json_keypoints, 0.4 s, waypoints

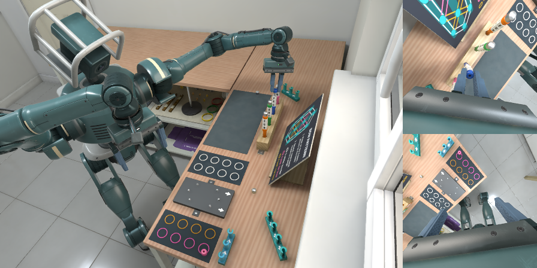R 416 -17 1100, 0 0 -100, 0 -100 0, 110. L 312 600 936, 13 -24 -96, -61 -79 11, 17. Base. Camera 955 -133 1638, -63 35 -69, 59 80 -13
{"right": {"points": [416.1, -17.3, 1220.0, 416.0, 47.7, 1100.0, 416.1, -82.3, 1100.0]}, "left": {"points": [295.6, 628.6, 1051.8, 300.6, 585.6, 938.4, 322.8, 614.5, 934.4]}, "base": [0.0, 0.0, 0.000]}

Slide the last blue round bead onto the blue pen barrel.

{"left": {"points": [296.4, 625.5, 1047.0, 305.8, 592.2, 931.7, 317.9, 608.0, 929.8]}, "base": [-0.1, 0.0, 0.000]}
